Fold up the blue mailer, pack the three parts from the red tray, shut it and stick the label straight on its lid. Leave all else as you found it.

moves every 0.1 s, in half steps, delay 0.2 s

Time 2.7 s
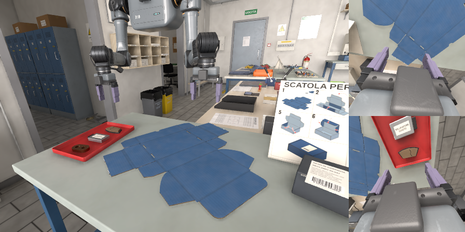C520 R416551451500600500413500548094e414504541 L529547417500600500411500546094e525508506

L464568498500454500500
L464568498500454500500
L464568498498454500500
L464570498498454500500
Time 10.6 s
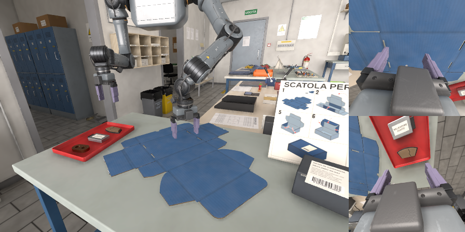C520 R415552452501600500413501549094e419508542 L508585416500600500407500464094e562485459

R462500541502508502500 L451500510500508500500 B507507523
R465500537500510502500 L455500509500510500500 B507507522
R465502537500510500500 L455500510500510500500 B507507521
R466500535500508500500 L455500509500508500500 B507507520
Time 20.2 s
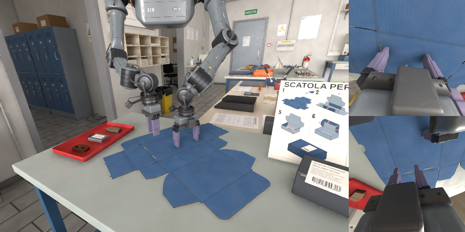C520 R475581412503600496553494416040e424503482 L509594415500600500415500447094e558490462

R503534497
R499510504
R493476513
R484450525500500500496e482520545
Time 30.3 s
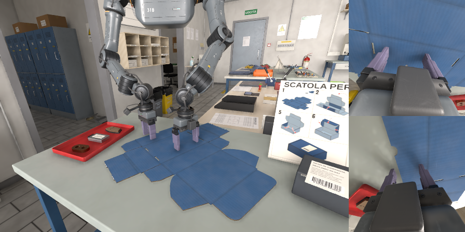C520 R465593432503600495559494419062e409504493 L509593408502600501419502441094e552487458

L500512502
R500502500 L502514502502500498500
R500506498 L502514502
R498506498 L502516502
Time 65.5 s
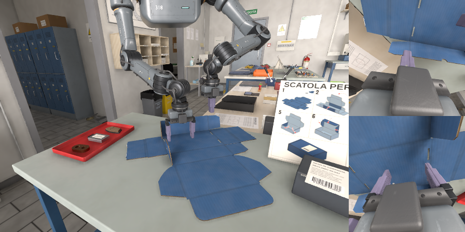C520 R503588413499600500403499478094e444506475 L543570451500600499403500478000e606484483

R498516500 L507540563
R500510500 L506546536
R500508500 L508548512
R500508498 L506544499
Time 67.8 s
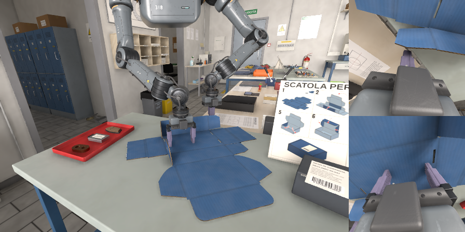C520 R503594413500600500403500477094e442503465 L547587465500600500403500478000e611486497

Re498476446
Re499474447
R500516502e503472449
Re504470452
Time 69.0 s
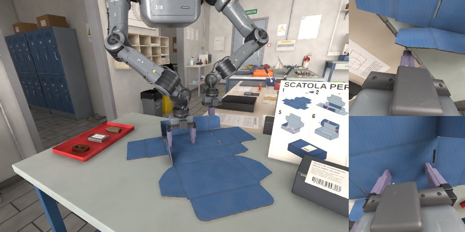C520 R504594413500600500403500478094e441491441 L547587465500600500403500478000e611486497

L521508453e496496472
L527502444
L533500434
L520502427
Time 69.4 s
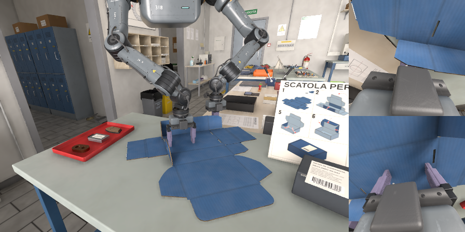C520 R504594413500600500403500478094e441491441 L551591455500600500403500478000e609486493

L498504424
L469504428
L446504439
L439504460e442510456
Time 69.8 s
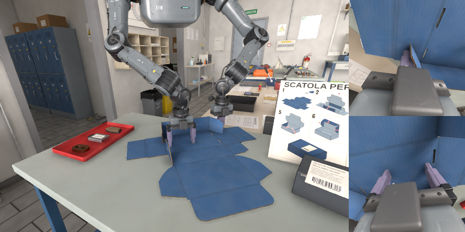C520 R504594413500600500403500478094e441491441 L553592439500600500403500478000e605486485

L445504480
L443502498
L440500511
L453500520
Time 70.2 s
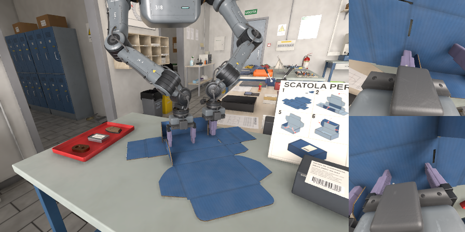C520 R504594413500600500403500478094e441491441 L540593431500600500403500478000e593488476

L469500522
L479500522
L488500516
L516500493
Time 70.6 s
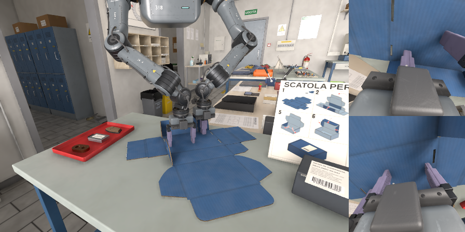C520 R504594413500600500403500478094e441491441 L531593435500600500403500478000e587491476

L543496471
L566492471
L570486489e547478502
L568468509
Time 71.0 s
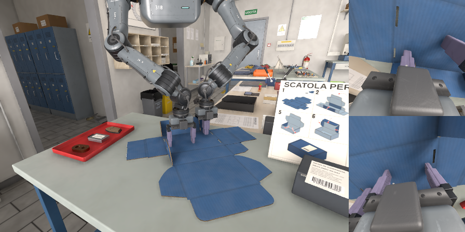C520 R504594413500600500403500478094e441491441 L536592432500600500403500478000e588491476

L564452516500500500522
L561462495
L556480461500500500540
L553488444502500500540
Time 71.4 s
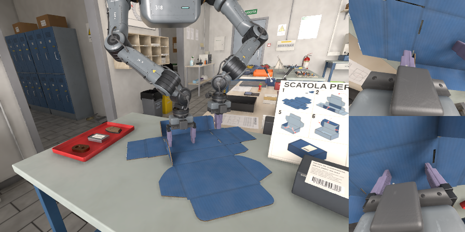C520 R504594413500600500403500478094e441491441 L550585434500600500403500478000e601486479

L552492442502500500528
L541508435500500502500
L532524427499500504500
L526530420497500505500
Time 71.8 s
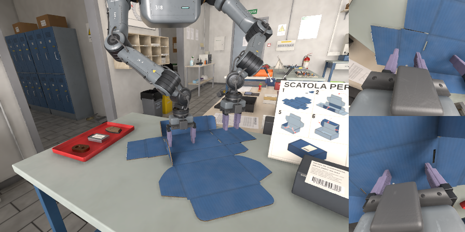C520 R504594413500600500403500478094e441491441 L561583421499600500403499478044e603482476

L525528424497500505500
L516516454
L505504485
hold
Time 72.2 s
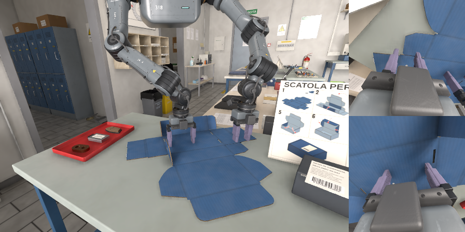C520 R504594413500600500403500478094e441491441 L567589405495600499403495478044e594480466

hold
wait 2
L502502502
hold
L502502502
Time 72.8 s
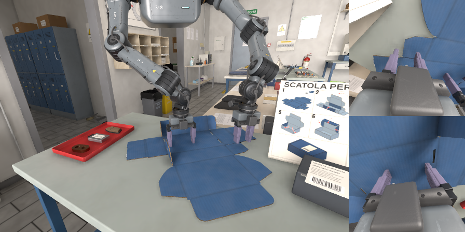C520 R504594413500600500403500478094e441491441 L567589404495600499403495478044e592480465

hold
hold
hold
L500516500499500504500
L498528500499500506500
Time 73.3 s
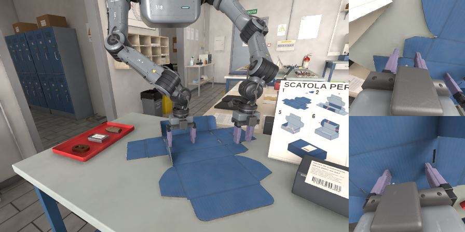C520 R504594413500600500403500478094e441491441 L567589405495600499403495478044e592480465

L492524500499500506500
L488514497
L488508497
L484504497
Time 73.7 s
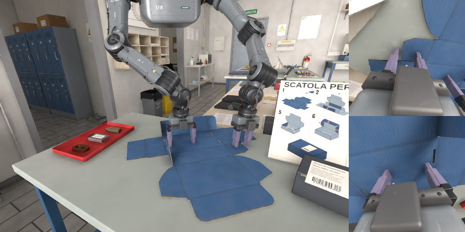C520 R504594413500600500403500478094e441491441 L565594404492600498403491478044e589481464

L482504496
L484502497499500504500
L490498500498500508500
L492494500497500512500e518496504
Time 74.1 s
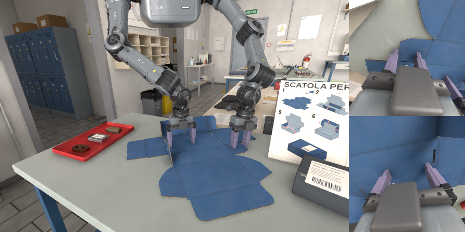C520 R504594413500600500403500478094e441491441 L564594404493600498403493477045e587482463

L492488500497500514500
L492482500497500514500
L490474500497500514500
L486466499497502512500
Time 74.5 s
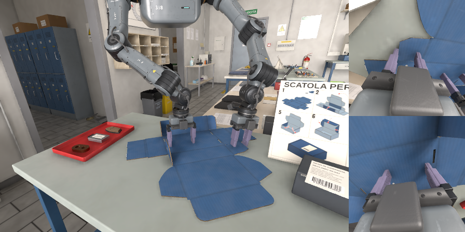C520 R504594413500600500403500478094e441491441 L563592404486599497404486477045e590481464

L476458497498502510500
L464454494
L449460489500500502500
L434472485500500498500
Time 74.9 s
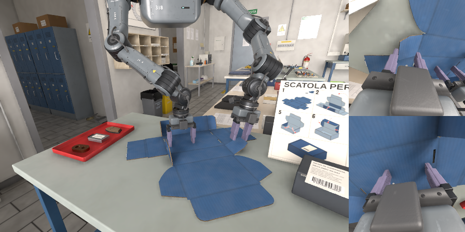C520 R504594413500600500403500478094e441491441 L561584403480598495405480478045e596480467

L414490481501500496500
L398510480500502498500
L400536482
R490500500 L499504504500500500500
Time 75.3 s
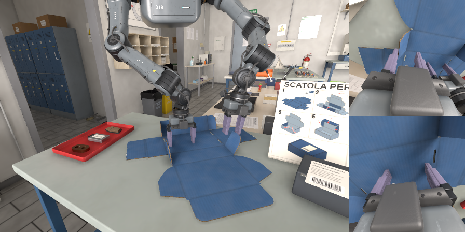C520 R504594413500600500402500478094e441491441 L551576400487599497404487477045e593478463

hold
R494502499500500500500
hold
hold
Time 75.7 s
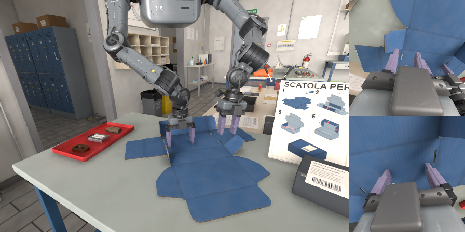C520 R503594413500600500403500478094e440491441 L548576400488599498403488477044e589478460

hold
R500504500500502500500 L535504510498502508500
R500508502500504500500 L568510517495504511500
R502512502 L568524517
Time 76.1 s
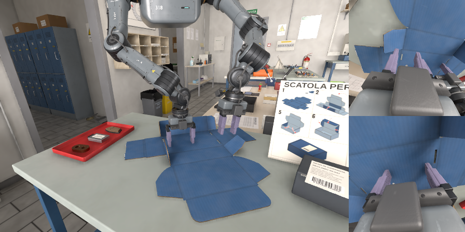C520 R503594412500600500402500478094e440491441 L548576399486599497403486478044e590478461

R499516504 L539538509499502504500
L514540503
L503532503499500504500
L490518500
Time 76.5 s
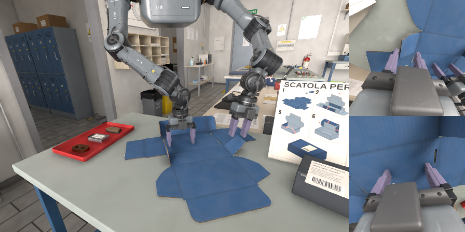C520 R503594412500600500402500479094e441491441 L560582402482598496404481480044e597479466

L484504497499500504500
L479490495499500504500
L476480497499500504500
L466476495500500500500
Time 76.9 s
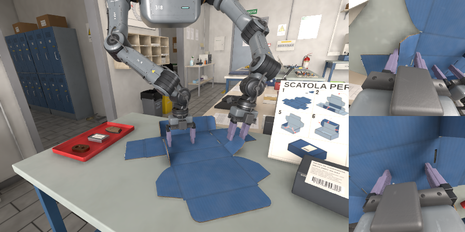C520 R503594412500600500402500479094e441491441 L558585402479598495404478480044e594480466

L457478492501500494500
L438486486502500492500
L428498482502500492500
L432512483501500494500
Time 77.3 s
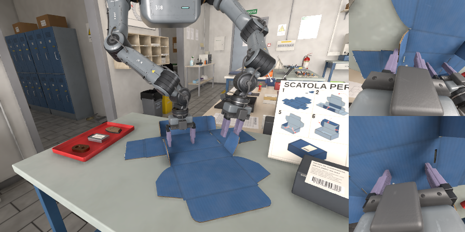C520 R503594412500600500402500479094e441491441 L549580400480598496404480480044e592480465

L443526488
L457536492
L470544495
L490544500
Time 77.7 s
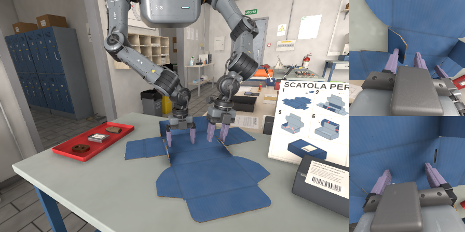C520 R503594412500600500402500479094e441491441 L535583396484599496404483480044e579481459

L503532503
L512490503e518494500
L516444503
L543430509500500498500
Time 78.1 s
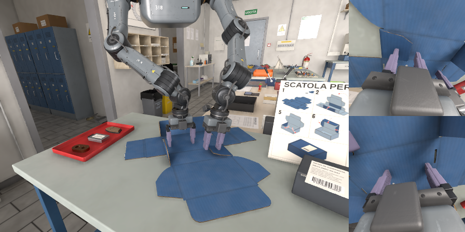C520 R503594412500600500402500479094e441491441 L533591396484599497404483480044e568481457

L568440517503500495500
L570452516504500491500
L553462512503500486500
L527480508502500490500
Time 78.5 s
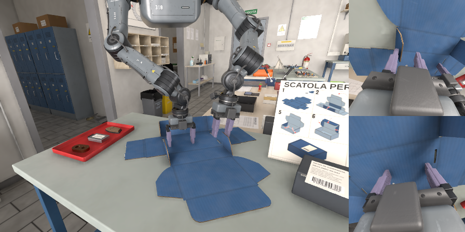C520 R503594412500600500402500479094e441491441 L544577398487599497403486479044e584479460

L510494502
hold
hold
hold
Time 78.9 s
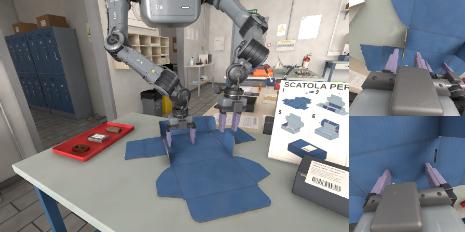C520 R503594412500600500402500479094e441491441 L549573399492600498403492479044e589477460

R499518504 L521500517501500496503
L542500532502500492506
L553502536502500490500
L551504538502500492500
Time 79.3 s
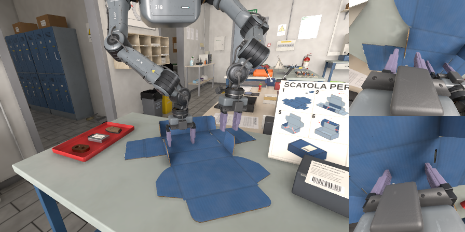C520 R503594412500600500402500479094e441491441 L552573401494600498402494479044e591477461

L555514555500500498500e554500543
L562526571499500504500
L564532580500500508500
L564532580500500508500
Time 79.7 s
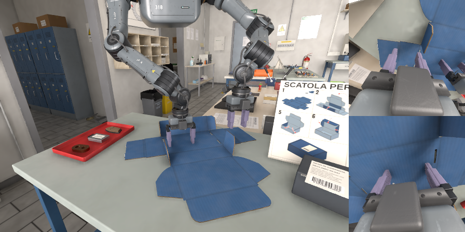C520 R503594412500600500402500479094e441491441 L564575412498600499402497479050e600478468

L565532578498500508500
L560534573498500508500
L539542547
L515550516
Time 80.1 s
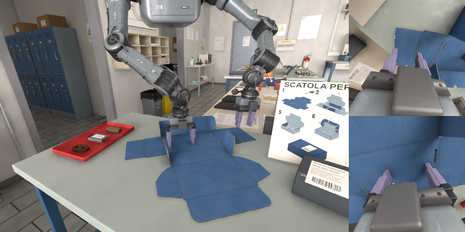C520 R503594412500600500402500479094e441491441 L577582429492600498403492479050e614477485

L500544500
L500532502
L496520501
L490512498
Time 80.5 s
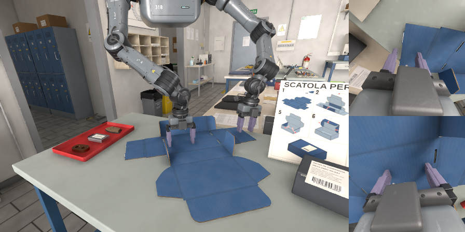C520 R503594412500600500402500479094e441491441 L580592433490600498403490479050e615479490

L486504497
L484504497
L486504497500500500500
L484502497
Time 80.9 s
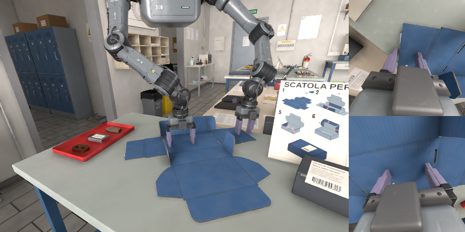C520 R503594412500600500402500479094e441491441 L579594432491600498403491479051e612481489

L488498499499502504500
L494492501498502508500e512492503
L494486501497500512500
L494482499497500516500
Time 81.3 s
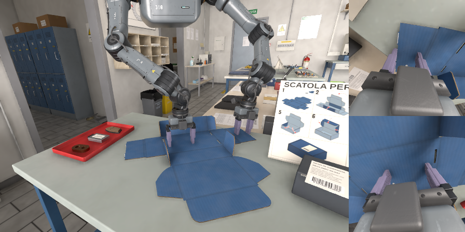C520 R503594412500600500402500479094e441491441 L578593432491600498403491479051e612482488

L494476501497500516500
L492468500497500516500
L486462499497500512500
L480460498498500508500
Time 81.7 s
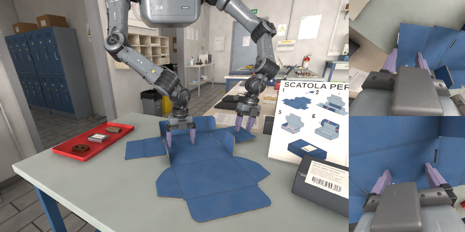C520 R503594412500600500402500479094e441491441 L577589432482598496404482479051e616479490

L472460496
L470462495499502504500
L482468498499502506500
L500476502499500506500
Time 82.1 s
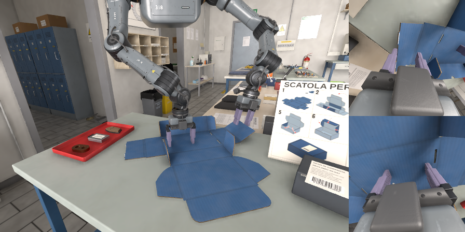C520 R503594412500600500402500479094e441491441 L574580431478598495405478479051e619476492

L521504505499500506500
L535532508499500506500
L531544509498500508500
L519542506498500508500
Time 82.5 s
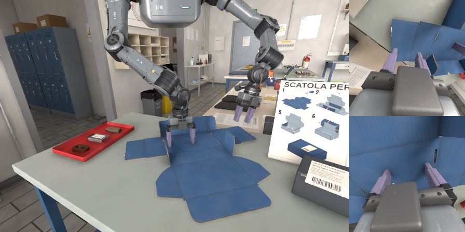C520 R503594412500600500402500479094e441491441 L576579431475597495405474480050e621475494

L507528504
hold
hold
hold
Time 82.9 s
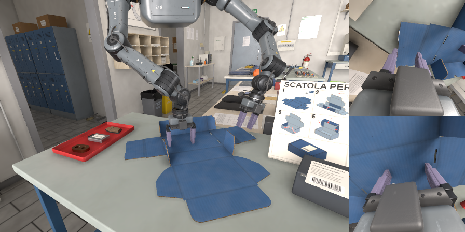C520 R503594412500600500402500479094e441491441 L579586432471595494407470480050e619477494

hold
hold
L503498503
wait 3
L504520501501500494500
L506538501503500486500
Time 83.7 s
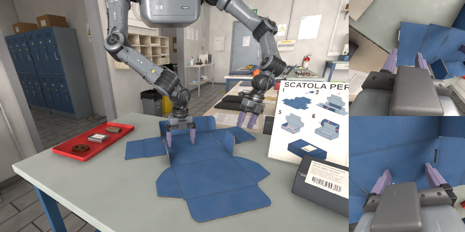C520 R503594412500600500402500479094e441491441 L579586432471595494407470480050e620477495

L498532502503500488500
L494516499502500492500e489504485
L492508500
L490502498500500500500
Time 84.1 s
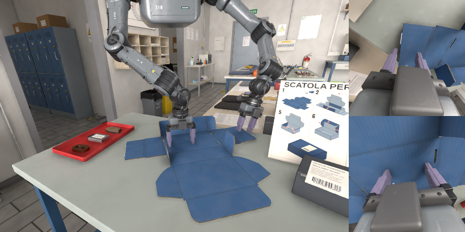C520 R503594412500600500402500479094e441491441 L579591432477597495405477480050e616479492

L492496500499500506500
L494486501498500510500
L492478500497500512500
L490474500498500510500
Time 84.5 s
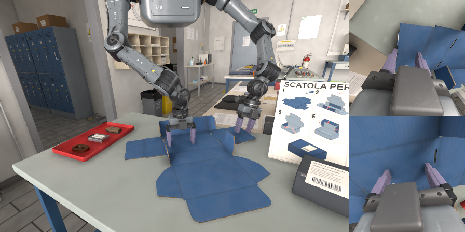C520 R503594412500600500402500479094e441491441 L578592432477597495405477480050e615480491

L486470499
L478468497500500500500
L468468495502500490500
L461468493504500482500
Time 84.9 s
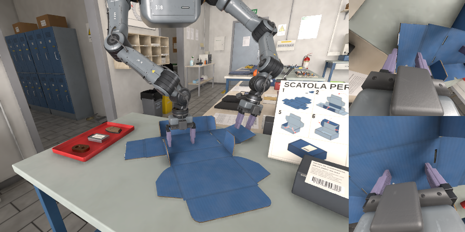C520 R503594412500600500402500479094e441491441 L576586432472596494406472480051e618478493

L449470491505502479500
L447476490505502479485
L453492492504500480500
L462504494503500484479
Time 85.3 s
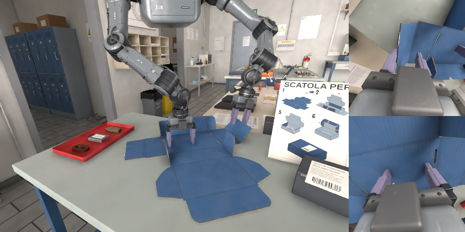C520 R503594412500600500402500479094e441491441 L569579430485599497403484479051e616478489

L462508494
L462508494500500498486
L462512494
L470516495500500500494
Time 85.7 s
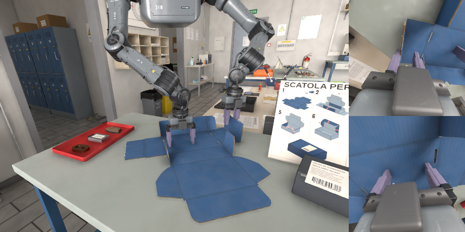C520 R503594412500600500402500479094e441491441 L561579428496600499402496479030e609481482

L507508504e504496499
L544496512502500500487
L556492514502500498500
L541496511501500494500
